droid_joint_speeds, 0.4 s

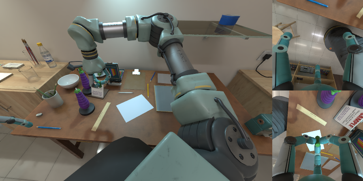R joints 114 34 -105 95 -104 106 -102, 510 -178 218, 0 0 -100, 60 -80 0, 10, tips 0 -13 132, 11 6 132, -11 6 132. L joints 108 41 -94 104 -114 115 -65, 480 200 210, 0 0 -100, 0 -100 0, 142, tips 0 82 147, 71 -41 147, -71 -41 147. Torso joints 260. Base. Head -41 43. Camera 89 -54 550, 55 -48 -69, -66 -75 0

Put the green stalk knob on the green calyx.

[0.00, -0.63, -0.07, -0.94, 0.11, 0.12, -0.82, 1.00, 0.000, 0.000, 0.000, -0.004, 0.001, -0.002, 0.000, 0.000, 0.000, 0.00, 0.00, 0.00, 0.00, 0.00, 0.00, 0.00, 0.00, 0.000, 0.000, 0.000, 0.000, 0.000, 0.000, 0.000, 0.000, 0.000, 0.000, 0.000, 0.000, 0.000, 0.00, 0.00]
